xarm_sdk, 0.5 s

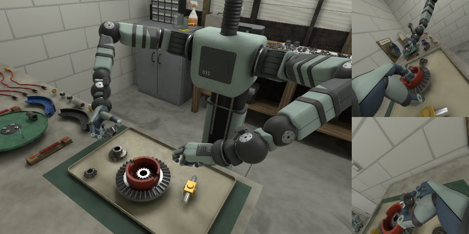R 566 -128 150, 5 97 -22, 97 -10 -23, 22, tips 14 15 91, 13 63 92, 5 38 53, -8 36 47. L 504 109 120, -15 -38 -91, -43 86 -29, 47, tips 13 -10 105, 20 -70 106, 6 -69 105, -8 -34 56. Base. Camera 916 317 572, -71 -44 -55, -55 83 5
right.set_servo_cartesian([565.5, -128.4, 149.7, -133.2, -71.4, 38.9])
right.set_gripper_position(236)
right.move_thumb(13.6, 15.3, 90.7)
right.move_index(13.5, 62.7, 91.7)
right.move_middle(5.3, 37.7, 53.0)
right.move_ring(-8.3, 36.0, 47.5)
left.set_servo_cartesian([503.8, 109.3, 119.8, -162.6, -17.2, -158.7])
left.set_gripper_position(494)
left.move_thumb(12.6, -9.8, 104.6)
left.move_index(19.9, -69.7, 105.6)
left.move_middle(5.8, -69.0, 105.5)
left.move_ring(-8.3, -33.9, 55.5)
base.move(0.0, 0.0, 0.0)

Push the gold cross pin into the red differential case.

right.set_servo_cartesian([565.5, -128.6, 149.8, -133.1, -71.4, 38.8])
right.set_gripper_position(76)
right.move_thumb(13.5, 22.2, 89.7)
right.move_index(14.5, 54.9, 88.9)
right.move_middle(5.3, 37.8, 52.9)
right.move_ring(-8.2, 36.1, 48.2)
left.set_servo_cartesian([510.2, 126.1, 93.8, -176.1, -2.8, -166.0])
left.move_thumb(12.7, -9.8, 104.7)
left.move_index(19.9, -69.5, 105.6)
left.move_middle(5.8, -69.1, 105.5)
left.move_ring(-9.1, -33.9, 55.6)
base.move(-0.1, 0.0, 0.0)
